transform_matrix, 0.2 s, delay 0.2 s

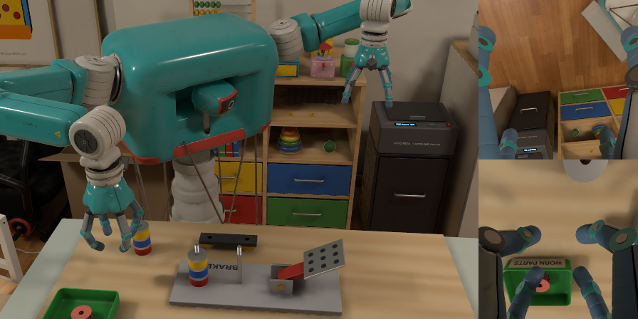R 462 -379 100, 0 -1 -100, 99 14 0, 45, tips 0 -29 123, 30 0 123, 0 29 123, -29 0 123. L 353 322 182, 0 0 -100, 0 -100 0, 126, tips 0 73 123, 73 0 123, 0 -73 123, -73 0 123. Camera 1215 -562 684, -75 44 -50, 52 86 -2
right matrix: -0.138 0.990 0.002 0.462 0.990 0.138 -0.006 -0.379 -0.006 0.001 -1.000 0.100; gripper: 0.045; thumb: 0.000 -0.029 0.123; index: 0.030 0.000 0.123; middle: 0.000 0.029 0.123; ring: -0.029 0.000 0.123
left matrix: 1.000 0.000 -0.002 0.353 0.000 -1.000 0.000 0.322 -0.002 0.000 -1.000 0.182; gripper: 0.126; thumb: 0.000 0.073 0.123; index: 0.073 0.000 0.123; middle: 0.000 -0.073 0.123; ring: -0.073 0.000 0.123

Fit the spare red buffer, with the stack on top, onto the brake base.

right matrix: -0.129 0.992 0.000 0.418 0.992 0.129 -0.005 -0.322 -0.005 0.000 -1.000 0.105
